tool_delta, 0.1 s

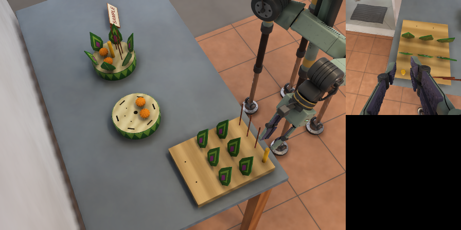R 223 1000 538, -48 82 -31, -54 0 84, 30. Base. Camera 1913, -6 84 54, 100 7 0

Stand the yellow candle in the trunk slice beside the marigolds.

R480499529 B500500500
